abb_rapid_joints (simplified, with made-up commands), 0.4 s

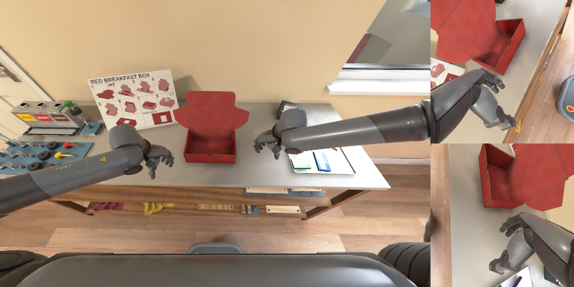R joints 95 75 -124 123 61 -36 34, 501 -230 122, -14 -34 -93, 71 63 -33, 69, tips 16 4 123, 27 90 125, 6 90 124, -16 90 121. L joints 20 79 -45 137 54 -64 34, 419 216 127, -26 16 -95, -83 47 31, 69, tips 17 -4 124, 27 -90 125, 6 -90 125, -16 -90 121. Torso joints 721. Base. Head 0 52. Camera 125 0 669, 62 0 -79, 0 -100 0
T_ROB_R: MoveAbsJ [94.9,75.4,-124.2,122.8,60.6,-35.8,33.8], v10, fine, tool0;
T_ROB_R: g_MoveTo 69.3;
T_ROB_R: Set_thumb [16.3,4.2,123.4];
T_ROB_R: Set_index [27.5,89.8,124.6];
T_ROB_R: Set_middle [5.6,90.2,124.5];
T_ROB_R: Set_ring [-16.4,90.0,121.1];
T_ROB_L: MoveAbsJ [19.7,79.1,-44.8,136.6,53.5,-63.8,33.8], v10, fine, tool0;
T_ROB_L: g_MoveTo 69.1;
T_ROB_L: Set_thumb [16.6,-4.1,123.9];
T_ROB_L: Set_index [27.5,-89.6,124.9];
T_ROB_L: Set_middle [5.6,-89.8,124.6];
T_ROB_L: Set_ring [-16.4,-89.7,121.5];
Set_torso [720.9];
Set_base [0.0,0.0,0.0];
Set_head [-0.1,52.0];

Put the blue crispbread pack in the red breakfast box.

T_ROB_R: MoveAbsJ [78.9,74.3,-102.5,110.7,71.8,-43.0,3.9], v300, fine, tool0;
T_ROB_R: g_MoveTo 69.4;
T_ROB_R: Set_thumb [16.3,3.9,123.4];
T_ROB_R: Set_index [27.0,90.1,124.6];
T_ROB_R: Set_middle [5.6,90.4,124.5];
T_ROB_R: Set_ring [-16.1,90.2,121.1];
T_ROB_L: g_MoveTo 69.3;
T_ROB_L: Set_thumb [16.7,-3.8,123.9];
T_ROB_L: Set_index [27.1,-89.4,124.9];
T_ROB_L: Set_middle [5.6,-90.0,124.6];
T_ROB_L: Set_ring [-16.1,-90.0,121.5];
